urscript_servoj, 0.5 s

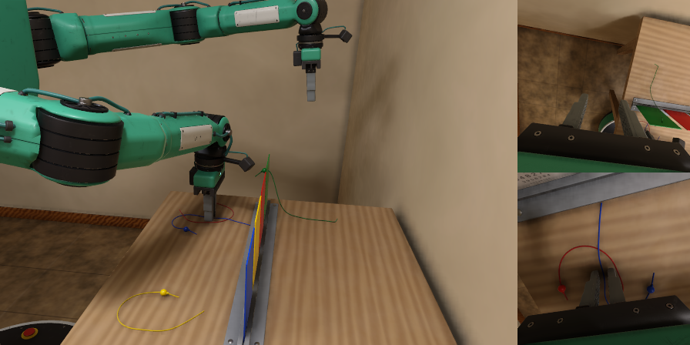R joints 79 -7 -100 73 81 -79 -100, 534 174 12, 0 -1 -100, 3 -100 1, 14. L joints 99 45 -90 64 90 -93 -158, 741 428 266, 10 1 -100, 7 -100 0, 50. Torso joints 620. Camera 769 -623 465, -14 91 -38, 99 17 4
servoj([1.3707, -0.1206, -1.7404, 1.2685, 1.4179, -1.3799, -1.7524]) # right
rq_move(223) # right
servoj([1.7199, 0.7934, -1.5674, 1.1123, 1.5755, -1.6197, -2.7563]) # left
rq_move(139) # left
set_torso([0.620])

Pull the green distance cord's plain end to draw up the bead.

servoj([1.3717, -0.1199, -1.7386, 1.2689, 1.4183, -1.3804, -1.7622]) # right
rq_move(230) # right
servoj([1.7197, 0.7928, -1.5674, 1.1106, 1.5756, -1.6198, -2.7574]) # left
